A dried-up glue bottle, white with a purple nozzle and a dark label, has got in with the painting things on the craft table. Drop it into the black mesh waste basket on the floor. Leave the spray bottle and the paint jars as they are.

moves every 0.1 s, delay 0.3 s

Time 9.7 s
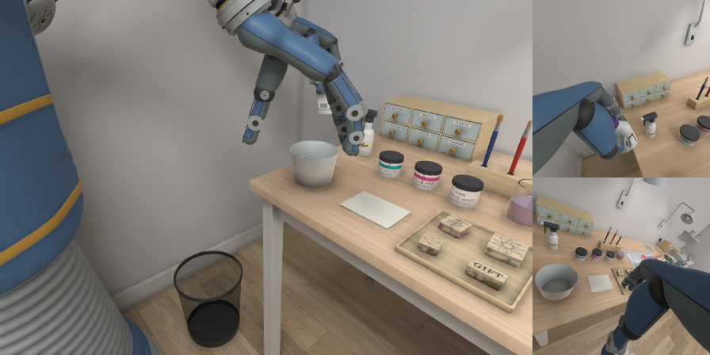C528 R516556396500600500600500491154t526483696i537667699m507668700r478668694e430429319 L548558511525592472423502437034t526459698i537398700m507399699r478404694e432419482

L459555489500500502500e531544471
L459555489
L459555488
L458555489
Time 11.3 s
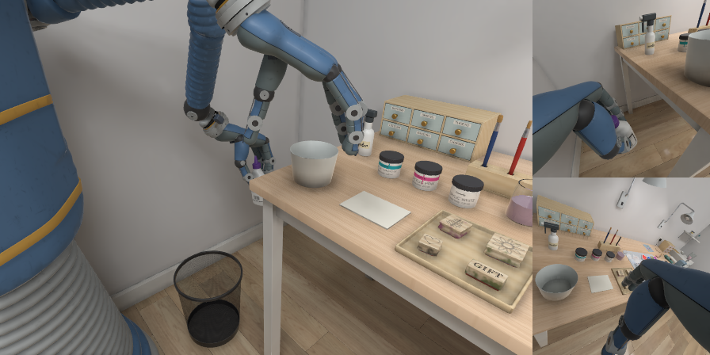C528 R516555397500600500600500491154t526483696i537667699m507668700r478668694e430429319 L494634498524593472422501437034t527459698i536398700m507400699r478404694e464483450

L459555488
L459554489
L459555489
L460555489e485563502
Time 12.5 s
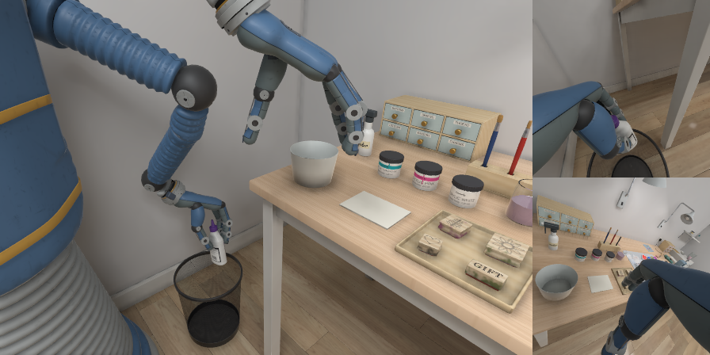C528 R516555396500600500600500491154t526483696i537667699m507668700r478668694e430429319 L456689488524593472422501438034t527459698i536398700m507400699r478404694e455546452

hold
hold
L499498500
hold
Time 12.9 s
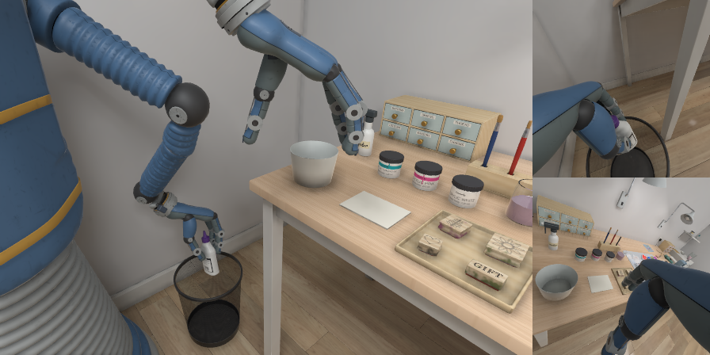C528 R516555397500600500600500491154t526483696i537667699m507668700r478668694e430430319 L448700486524593472422501437034t527459698i536398700m507400699r478404694e450555452

hold
hold
hold
L499496499
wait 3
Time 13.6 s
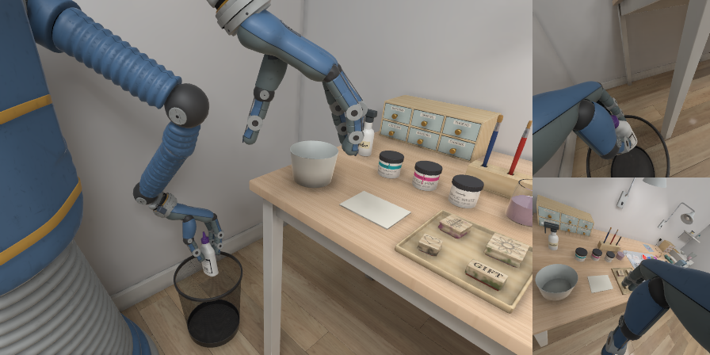C528 R516556397500600500600500491154t526483696i537667699m507668700r478668694e430430319 L448701486523593472422500437034t527459698i536398700m507400699r478404694e450555452

L500498500500500499500t500487498i500509498
Lt500494499i500504499m500502499
Lt500501500i500499500m500499500
Lt501501500i500498500m500498500r500498500
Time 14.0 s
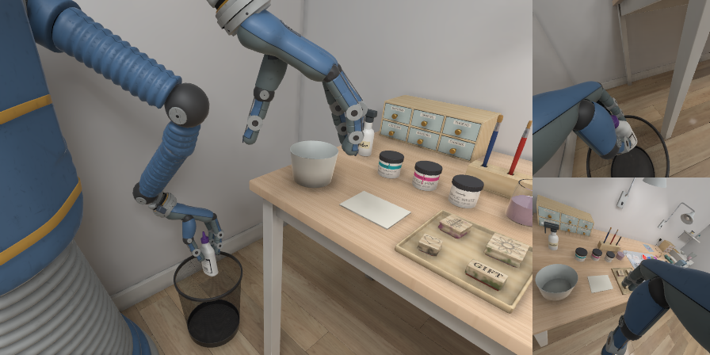C528 R516556396500600500600500491154t526483696i537667699m507668700r478668694e430430319 L448701486523593472422500437034t527459698i536398700m507400699r478404694e450555452

Lt501502500i500497500m500497500r500496500
Lt500503500i500496500m500496500r500495500
Lt500507500i500489500m500489500r500486500
Lt500504500i500491500r500486500
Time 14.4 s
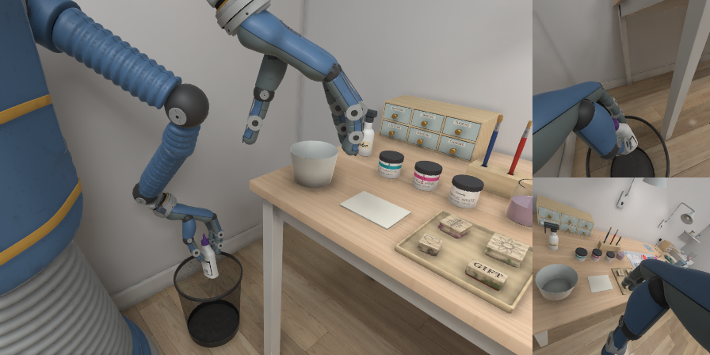C528 R516555397500600500600500491154t526483696i537667699m507668700r478668694e430430319 L448701486524593472422501437037t527460698i536396700m507398699r478403694e450555452

Lt500501500r500488500
Li500499499
hold
L501496500t500508500i500492500m500491500r500491500
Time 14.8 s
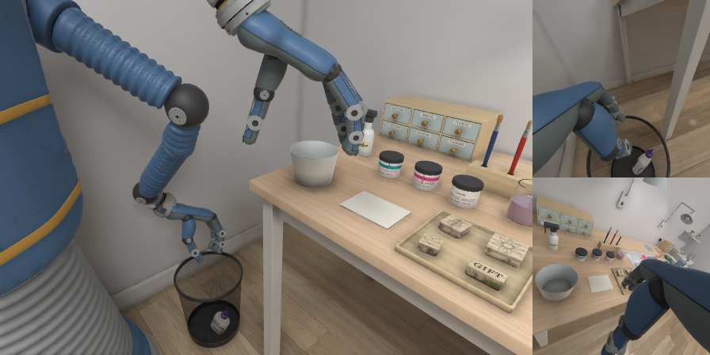C528 R516556396500600500600500491154t526483696i537667699m507668700r478668694e430430319 L448700486524593472422501437053t527466698i537386700m507387699r478389694e450555452

L503492500t500516500i500484500m500484500r500484500
L508485502
L513478503t500509500
L520469505
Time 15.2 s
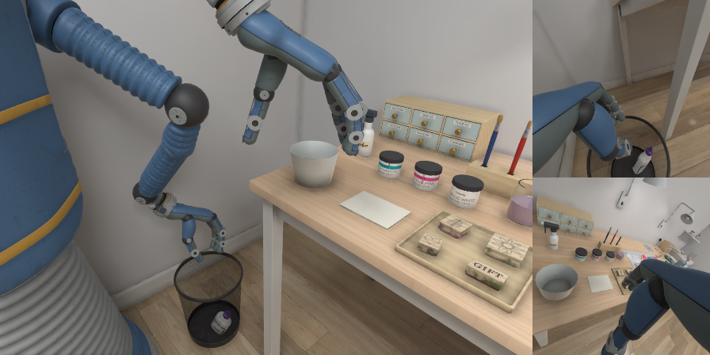C528 R516556397500600500600500491154t526483696i537667699m507668700r478668694e430430319 L448700486524593472422501437060t527468698i537382700m507382699r478381694e450555452

L525462506e518462497
L529456508e519456496
L531452508e519452496
L532452509e518451498
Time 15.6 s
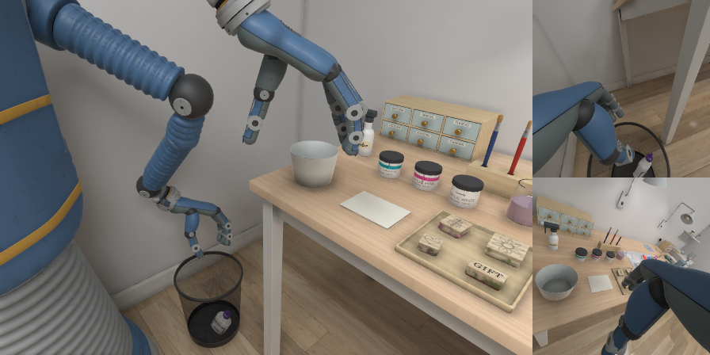C528 R516556397500600500600500491154t526483696i537667699m507668700r478668694e430430319 L453693487524593472422501437084t527480698i537371700m507371699r478370694e453549452

L531452509e516451499
L528457508e513455499
L524462506
L518472504
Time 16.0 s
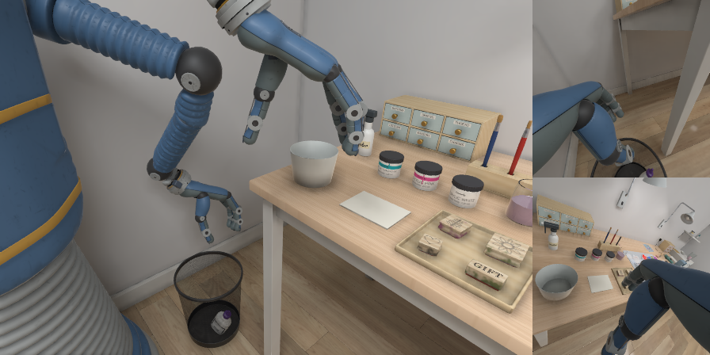C528 R516556396500600500600500491154t526483696i537667699m507668700r478668694e431429319 L463678490523593472422501437084t527480698i537371700m507371699r478370694e459534450

L513479503
L507488502
L503493501
hold
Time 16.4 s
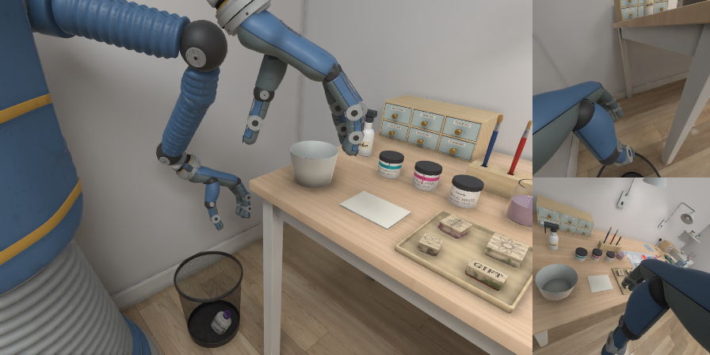C528 R516556397500600500600500491154t526483696i537667699m507668700r478668694e431429319 L471666492523593472422501437084t527480698i537370700m507371699r478370694e463520450

hold
hold
hold
hold
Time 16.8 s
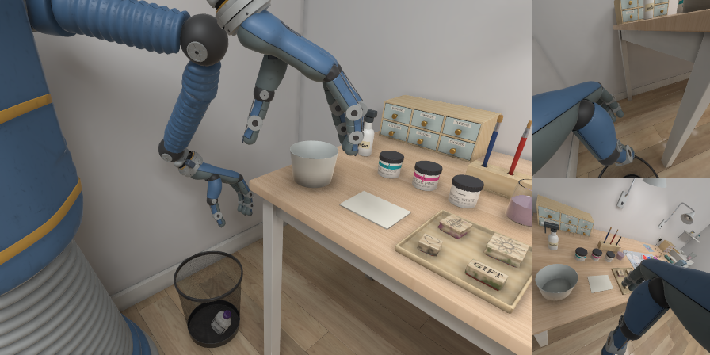C528 R516556397500600500600500491154t526483696i537667699m507668700r478668694e430429319 L473664492524593472422501437084t527480698i537370700m507371699r478370694e464517450

hold
hold
hold
hold
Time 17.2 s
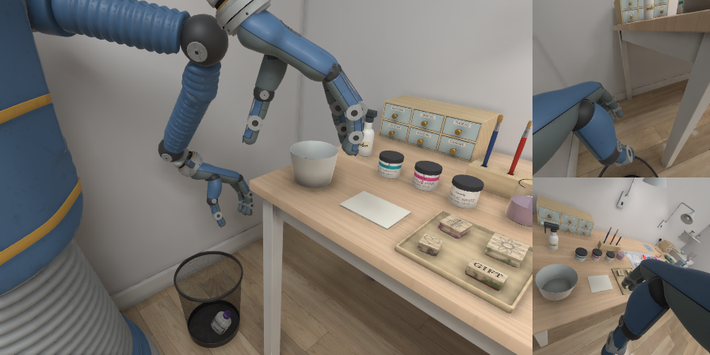C528 R516556396500600500600500491154t526483696i537667699m507668700r478668694e430429319 L473664492524593472422501437084t527480698i537370700m507371699r478370694e464517450

hold
hold
hold
hold
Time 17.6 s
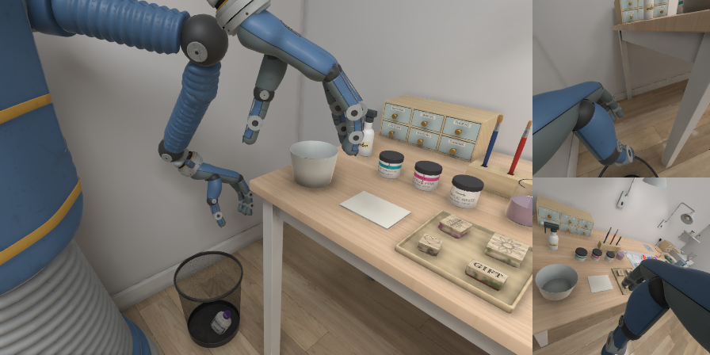C528 R516555396500600500600500491154t526483696i537667699m507668700r478668694e430429319 L473664492524593472422501437084t527480698i537370700m507371699r478370694e464517450

done
